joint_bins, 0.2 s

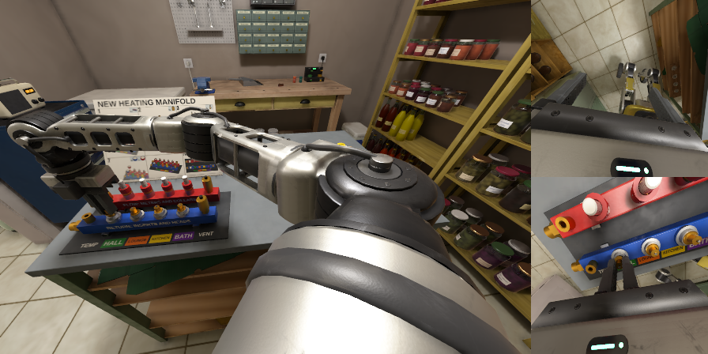R joints 84 20 -79 58 -100 94 98, 579 -154 86, 1 0 -100, -88 -47 -1, 12. L joints -7 128 38 115 136 -95 43, 304 265 319, 0 0 -100, 0 -100 0, 110. Torso joints 382. Base. Head -62 38. Camera 78 -76 428, 37 -69 -62, -88 -47 0

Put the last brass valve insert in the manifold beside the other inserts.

126 128 127 127 127 125 127 18 128 128 128 128 128 128 128 255 128 128 128 128 128 128
